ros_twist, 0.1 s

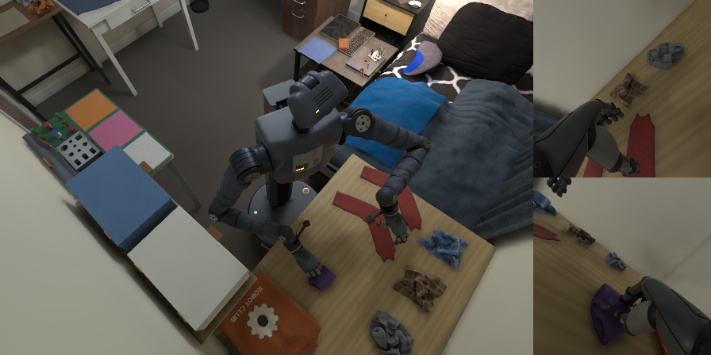R 456 -103 31, 38 13 -91, 87 29 40, 1, tips 16 44 122, 21 61 126, 4 61 125, -13 56 122, -28 58 110. L 463 226 122, 0 0 -100, -96 -29 0, 80, tips 15 1 125, 21 -94 126, 4 -94 125, -13 -94 122, -28 -94 107. Base. Camera 553 -333 1310, -41 15 -90, 41 91 -3

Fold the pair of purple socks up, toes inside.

right_twist: {linear: {x: -0.008, y: -0.002, z: 0.001}, angular: {x: 0.00, y: 0.00, z: 0.00}}
right_gripper: {position: 0.025}
right_thumb: {thumb_x: 0.000, thumb_y: -0.084, thumb_z: 0.015}
right_index: {index_x: 0.002, index_y: 0.051, index_z: 0.007}
right_middle: {middle_x: -0.001, middle_y: 0.033, middle_z: 0.009}
right_ring: {ring_x: 0.000, ring_y: 0.027, ring_z: 0.000}
right_little: {little_x: 0.000, little_y: 0.029, little_z: -0.004}
left_twist: {linear: {x: 0.000, y: 0.000, z: 0.000}, angular: {x: 0.00, y: 0.00, z: 0.00}}
left_gripper: {position: 0.080}
left_thumb: {thumb_x: 0.000, thumb_y: 0.000, thumb_z: 0.000}
left_index: {index_x: 0.000, index_y: 0.000, index_z: 0.000}
left_middle: {middle_x: 0.000, middle_y: 0.000, middle_z: 0.000}
left_ring: {ring_x: 0.000, ring_y: 0.000, ring_z: 0.000}
left_little: {little_x: 0.000, little_y: 0.000, little_z: 0.000}
cmd_vel: {linear: {x: 0.000, y: 0.000}, angular: {z: 0.00}}
